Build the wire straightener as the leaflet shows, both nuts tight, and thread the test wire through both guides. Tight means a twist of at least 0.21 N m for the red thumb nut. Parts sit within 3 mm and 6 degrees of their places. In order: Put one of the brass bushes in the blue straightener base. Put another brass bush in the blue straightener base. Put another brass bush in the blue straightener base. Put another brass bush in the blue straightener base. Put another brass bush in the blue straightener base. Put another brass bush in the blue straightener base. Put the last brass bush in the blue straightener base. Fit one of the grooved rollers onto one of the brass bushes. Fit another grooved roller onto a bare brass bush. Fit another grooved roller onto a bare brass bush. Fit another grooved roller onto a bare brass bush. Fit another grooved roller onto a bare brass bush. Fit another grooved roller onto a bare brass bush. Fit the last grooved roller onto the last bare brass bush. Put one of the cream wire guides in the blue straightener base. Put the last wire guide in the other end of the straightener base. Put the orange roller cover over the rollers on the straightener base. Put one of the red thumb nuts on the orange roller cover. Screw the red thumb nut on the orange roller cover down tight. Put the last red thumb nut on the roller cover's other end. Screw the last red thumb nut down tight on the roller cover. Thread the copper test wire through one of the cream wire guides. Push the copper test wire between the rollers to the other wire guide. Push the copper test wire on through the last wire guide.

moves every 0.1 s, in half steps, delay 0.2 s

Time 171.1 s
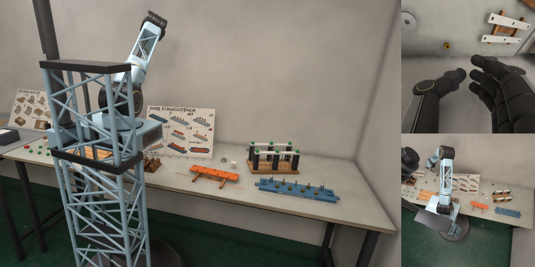C521 R345631669455584532412453498005t500484676i530513678m500513678r470513678e431488595

R500562502
R504534500
R504512500
hold
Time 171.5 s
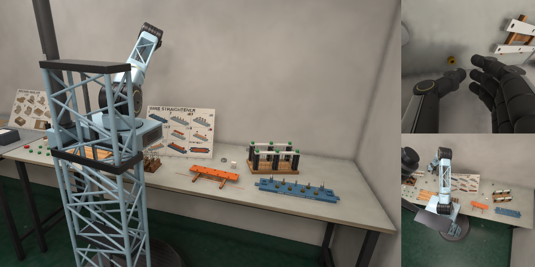C521 R343647670455583533412453497005t500484676i530513678m500513678r470513678e426497601

R500500498
R500502498
R500512498
R498526498
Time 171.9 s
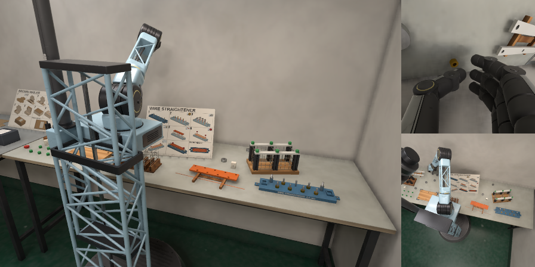C521 R344648669455583533412453497005t500484676i530513678m500513678r470513678e425496601

R498530498
R500522500
R502512500
hold
